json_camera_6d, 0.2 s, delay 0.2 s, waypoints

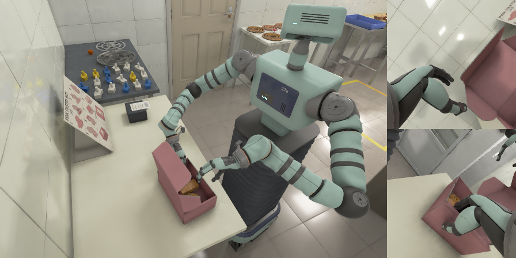R -61 171 1028, -1 85 53, 49 47 -73, 11, tips 12 27 104, 18 51 106, 2 52 104. L 44 164 717, -53 75 40, 77 22 60, 54, tips 13 -6 104, 17 -73 105, 3 -73 105. Base. Camera 871, 5 -74 -67
{"right": {"position": [-0.061, 0.171, 1.028], "rotation": [0.870, -0.256, 0.423, 0.494, 0.466, -0.734], "gripper": 0.011, "thumb": [0.012, 0.027, 0.104], "index": [0.018, 0.051, 0.106], "middle": [0.002, 0.052, 0.104]}, "left": {"position": [0.044, 0.164, 0.717], "rotation": [-0.363, -0.622, 0.694, 0.767, 0.223, 0.601], "gripper": 0.054, "thumb": [0.013, -0.006, 0.104], "index": [0.017, -0.073, 0.105], "middle": [0.003, -0.073, 0.105]}, "base": [0.000, 0.000, 0.000]}

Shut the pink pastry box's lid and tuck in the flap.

{"right": {"position": [-0.070, 0.111, 0.993], "rotation": [0.924, -0.247, 0.291, 0.379, 0.500, -0.779], "gripper": 0.054, "thumb": [0.012, 0.006, 0.104], "index": [0.018, 0.073, 0.105], "middle": [0.004, 0.074, 0.105]}, "left": {"position": [0.051, 0.199, 0.705], "rotation": [-0.234, -0.661, 0.713, 0.920, 0.087, 0.382], "gripper": 0.054, "thumb": [0.013, -0.006, 0.104], "index": [0.017, -0.073, 0.105], "middle": [0.004, -0.073, 0.106]}, "base": [0.000, 0.001, 0.001]}
